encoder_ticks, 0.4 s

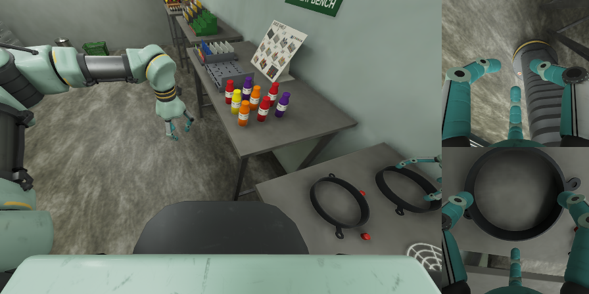R joints 99 83 -116 54 -107 92 31, 338 -741 83, 0 0 -100, -3 100 0, 126, tips 0 -71 147, 61 35 147, -62 36 147. L joints 105 35 -106 102 -109 97 -34, 499 163 175, 0 0 -100, 36 -93 0, 48, tips 0 32 146, 28 -16 146, -28 -16 147. Torso joints 473. Base. Head 0 52. Camera 101 -3 582, 62 0 -79, 0 -100 0
3178,2994,731,2666,836,3092,2399,126,0,-71,147,61,35,147,-62,36,147,3242,2442,846,3205,809,3149,1666,48,0,32,146,28,-16,146,-28,-16,147,473,0,0,2048,2049,2636

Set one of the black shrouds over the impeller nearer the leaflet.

3122,2980,726,2645,901,3034,2305,126,0,-70,147,62,35,147,-62,36,147,3242,2442,846,3204,809,3149,1666,48,0,31,146,27,-16,146,-28,-16,147,473,0,0,2048,2049,2636
